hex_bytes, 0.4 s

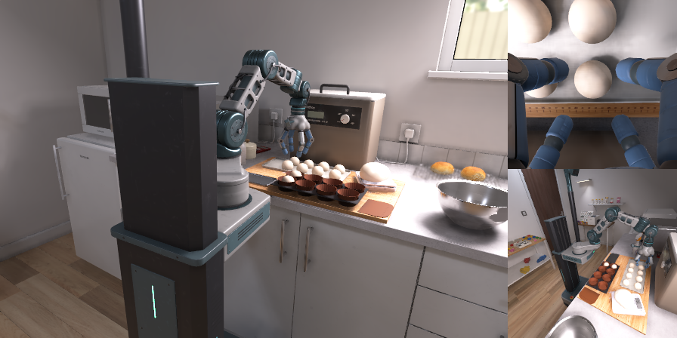R 189 348 1345, 0 100 0, -23 0 97, 68, tips 0 -43 157, 43 0 157, 0 43 157, -44 0 157. Base. Camera 1281, 1 31 95, 100 -2 0

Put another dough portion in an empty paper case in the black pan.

8097FF976800800800AC380087080079680080180078A80285E800801800800800
